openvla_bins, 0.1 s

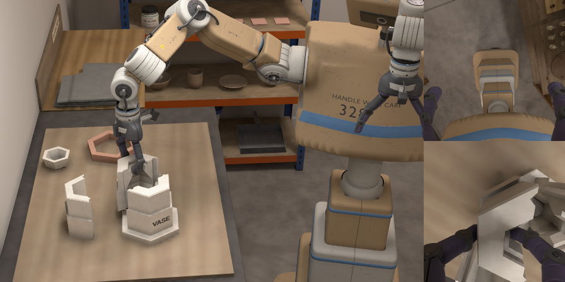R -207 62 1685, -1 83 55, 58 46 -68, 30, tips 0 -23 145, 0 24 146. L 405 -24 1470, -1 84 54, -99 -10 14, 126, tips 0 75 146, 0 -74 147. Base. Camera 1122, 1 -84 -54

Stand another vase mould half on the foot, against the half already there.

128 128 128 128 128 128 31 128 128 128 128 128 128 128 128 128 128 128 128 255 128 128 128 128 128 128 128 128 128
